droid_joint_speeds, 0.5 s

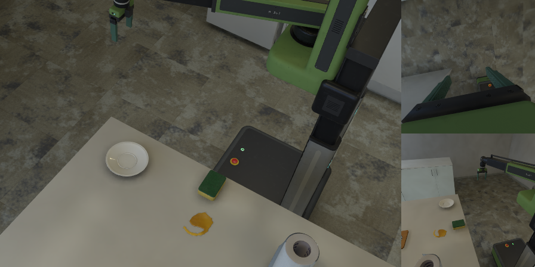R joints -22 237 0 -89 20, 756 286 1088, 2 1 -100, 3 -100 -1, 98. Torso joints 844. Camera -228 1604 2515, 24 -57 -79, -86 -50 9

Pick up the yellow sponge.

[-0.27, -0.137, 0.01, 0.18, -0.13, 0.11, 0.000]
